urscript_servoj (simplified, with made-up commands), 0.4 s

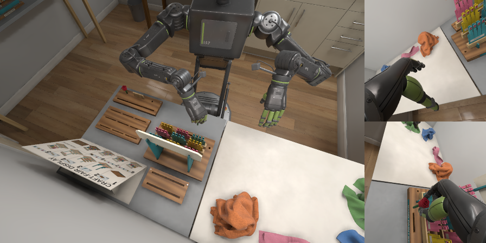R joints 77 32 -74 105 68 -67 22, 485 -18 173, 0 0 -100, 64 77 0, 11, tips 15 30 124, 15 67 125, 7 45 63, -10 43 56, -22 42 51. L joints 53 56 -31 129 57 -102 50, 435 250 235, 0 0 -100, -100 0 0, 96, tips 15 12 123, 21 -106 124, 4 -106 125, -13 -107 122, -28 -104 102. Torso joints 415. Base. Camera 870 13 876, -45 -13 -88, -21 98 -3
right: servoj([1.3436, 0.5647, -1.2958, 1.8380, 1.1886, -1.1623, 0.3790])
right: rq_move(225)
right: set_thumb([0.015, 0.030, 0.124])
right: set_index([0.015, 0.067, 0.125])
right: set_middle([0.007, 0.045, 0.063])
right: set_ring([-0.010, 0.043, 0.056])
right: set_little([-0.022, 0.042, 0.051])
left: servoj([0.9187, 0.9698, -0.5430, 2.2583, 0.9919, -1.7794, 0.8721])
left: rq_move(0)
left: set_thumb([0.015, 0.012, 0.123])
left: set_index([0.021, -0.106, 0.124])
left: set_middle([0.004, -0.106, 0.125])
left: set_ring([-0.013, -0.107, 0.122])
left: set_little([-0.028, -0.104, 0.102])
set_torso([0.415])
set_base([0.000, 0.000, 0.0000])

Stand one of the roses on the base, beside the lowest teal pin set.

right: servoj([1.3308, 0.2949, -1.3265, 1.4738, 1.1417, -1.0884, 0.2836])
right: rq_move(255)
right: set_thumb([0.016, 0.038, 0.122])
right: set_index([0.017, 0.057, 0.122])
right: set_middle([0.007, 0.045, 0.062])
left: servoj([0.9184, 0.9697, -0.5427, 2.2593, 0.9924, -1.7795, 0.8731])
set_base([0.000, 0.000, 0.0003])
